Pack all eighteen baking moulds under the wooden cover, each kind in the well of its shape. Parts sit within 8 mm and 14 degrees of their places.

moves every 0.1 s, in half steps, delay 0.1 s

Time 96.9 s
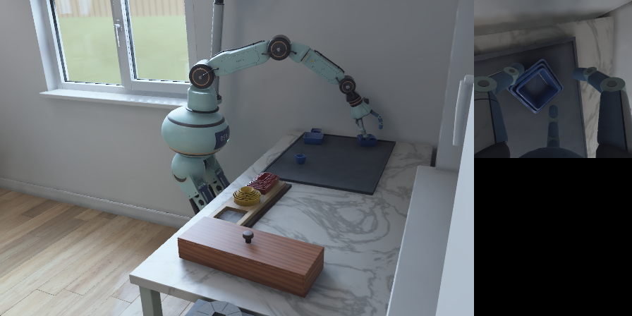C521 R651656721547588495534476409096t500440646i542524647m449530647e547556737

R500516500
R500514500i502501500
R500510500
hold
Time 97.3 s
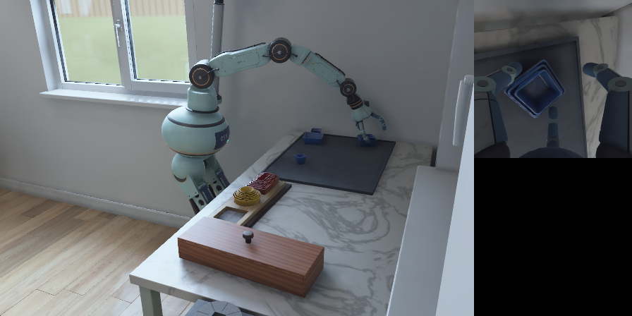C521 R651659721547588495534476409104t500439647i551530647m448531647e547559737

hold
hold
R499502503498498501500t500512500i490494500m510494500
hold
R499502503t500510500i490494500m510494500
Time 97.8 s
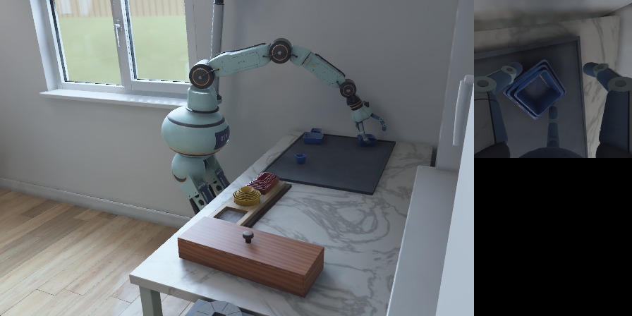C521 R651659721547588495535476409099t500442647i550529647m450529647e547559737

Rt500493500i496497500m499500500
Rt500495500m503497500
Rt500502499i494496499m508494499
Rt500510499i488493498m515491498
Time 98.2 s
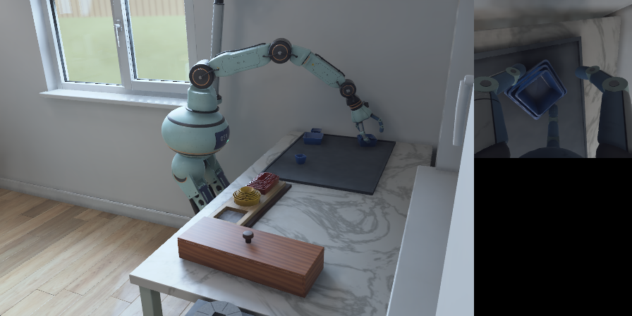C521 R651660721547588495535476410089t500444647i541523647m454527647e547559737

Rt500510499i488493497m514491498
Rt500514499i488493498m516488498
R500496500500498500500t500516498i491495498m515486497
R498486501m513486497
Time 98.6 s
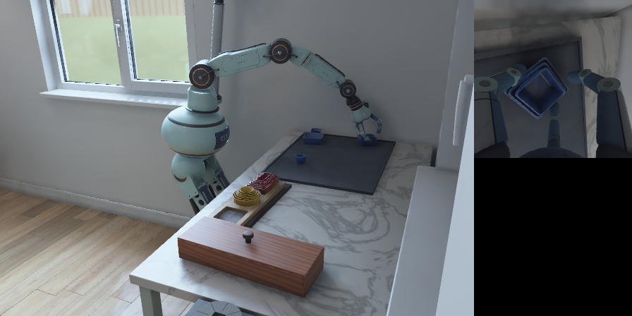C521 R651660722547588495535476410073t500446647i528516644m461527646e548559737

R492474501500494500500t500514499m512484498
R473464508500484500500t500512499i502501501m509484498
R453460512501472502500t500509500i505503502m507485499
R440462517501464502500t500508500i506504502m505487499
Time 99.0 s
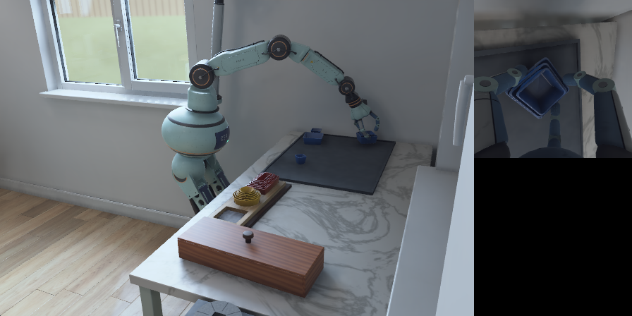C521 R649655722548588498541476412069t500448646i523513643m461528647e546553736

R435472519500460500500t500508500
R429478521501456502500t500512499i499500499m511485497
R425482523503452501500t500514499i495497499m514484497
R413484525503446501500i495497498m515484496
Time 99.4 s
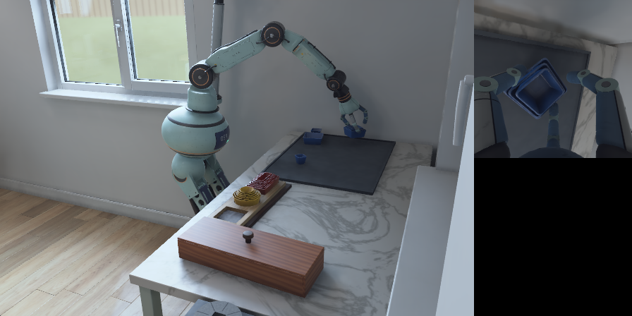C521 R635649727546588511564475427074t500447647i528516645m458526647e539539734

R405482526501440502500t500515499
R400480530501436502500
R398482530501436502500
R398484530501436504500
